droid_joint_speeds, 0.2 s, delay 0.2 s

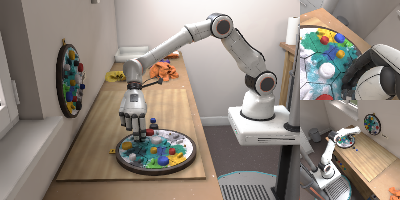R joints -13 33 85 25 71 -119, 629 282 57, 0 4 -100, 0 100 4, 13, tips 21 50 177, 34 82 178, 9 86 178, -14 61 80, -31 60 72. Torso joints 406. Base. Camera 521 1427 679, 5 -93 -37, -100 -4 -4

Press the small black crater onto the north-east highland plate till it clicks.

[0.00, -0.06, -0.03, -0.06, 0.08, 0.05, 1.00, 0.000, 0.000, 0.000, 0.000, 0.000, 0.000, 0.000, 0.000, 0.000, 0.000, 0.000, 0.000, 0.000, 0.000, 0.000, -0.002, 0.000, 0.000, 0.00]
